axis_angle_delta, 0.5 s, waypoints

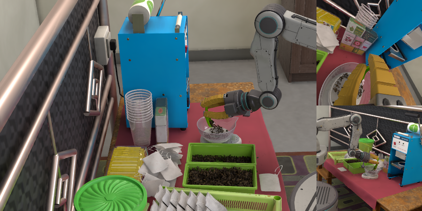R 601 80 140, 93 14 -33, 35 -56 75, 17. Camera -157 1509 1024, 49 -73 -47, -85 -53 -5

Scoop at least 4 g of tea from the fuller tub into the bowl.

position: 0.7 2.2 2.9; rotation: -0.12 0.99 0.11 15.4; gripper: 0.9
